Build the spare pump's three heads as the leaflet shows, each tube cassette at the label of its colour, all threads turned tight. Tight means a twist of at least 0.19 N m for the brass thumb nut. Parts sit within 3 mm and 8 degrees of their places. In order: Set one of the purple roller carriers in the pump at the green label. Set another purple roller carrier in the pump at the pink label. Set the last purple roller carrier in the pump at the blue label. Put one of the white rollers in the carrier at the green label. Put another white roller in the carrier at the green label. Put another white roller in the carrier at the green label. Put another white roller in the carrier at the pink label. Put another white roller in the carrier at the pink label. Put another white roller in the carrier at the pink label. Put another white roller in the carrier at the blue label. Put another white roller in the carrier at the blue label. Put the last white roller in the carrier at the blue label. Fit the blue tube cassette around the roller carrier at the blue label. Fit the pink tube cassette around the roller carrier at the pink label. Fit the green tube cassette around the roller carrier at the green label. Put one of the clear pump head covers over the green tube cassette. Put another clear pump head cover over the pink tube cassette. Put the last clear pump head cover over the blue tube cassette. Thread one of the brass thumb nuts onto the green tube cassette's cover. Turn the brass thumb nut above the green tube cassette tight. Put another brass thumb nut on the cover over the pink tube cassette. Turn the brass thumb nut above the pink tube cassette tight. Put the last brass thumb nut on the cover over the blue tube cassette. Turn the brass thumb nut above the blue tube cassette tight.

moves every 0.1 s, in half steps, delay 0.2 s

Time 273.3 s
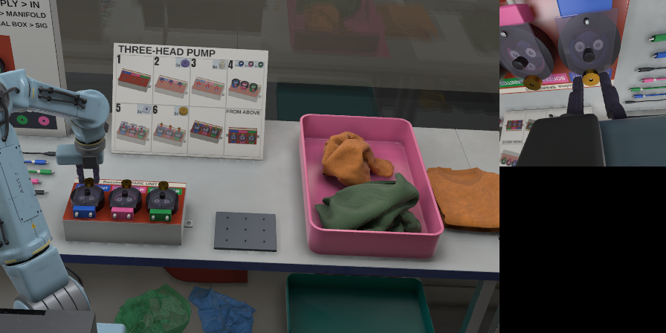C537 R424763577500600501400500491026e390670515

hold
R502498499
R504496500500498500500
R504486500500494500500
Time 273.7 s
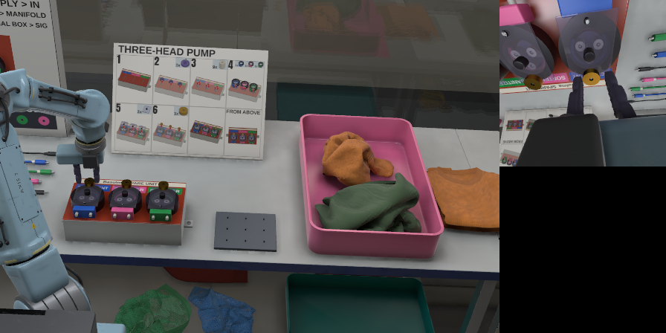C537 R424762577500600501400500491030e390670515

R500472500500484500500
R497440499500456500500
R498410501500430500520
R499408498500418500500
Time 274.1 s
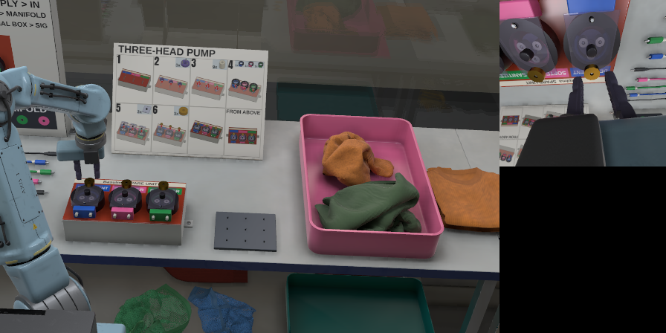C537 R424755577500600501403500475030e394667510

R497426499500420500500
R498456501499442498500
R500484500499468498500
R499498503498486501500
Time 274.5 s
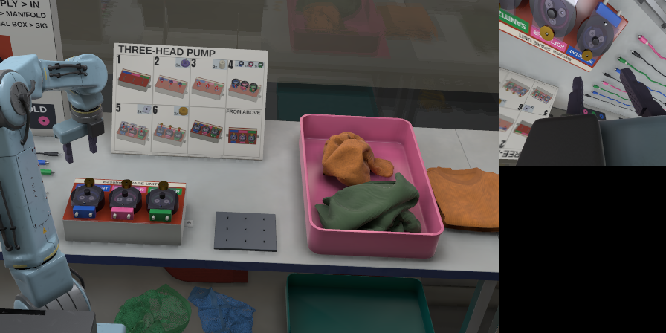C537 R424739576500600501431501428050e404661502

R500500500
R500500500500500500500
hold
hold
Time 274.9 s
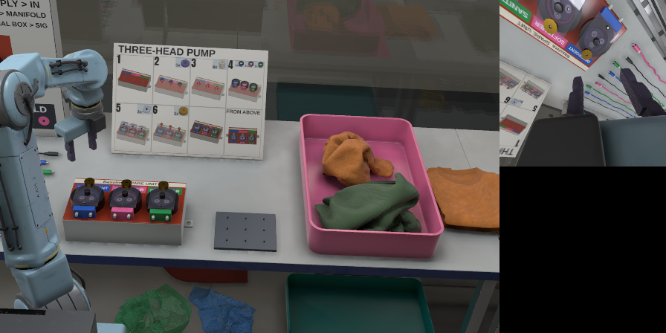C537 R424739576500600501436500423050e404660502

hold
hold
hold
hold
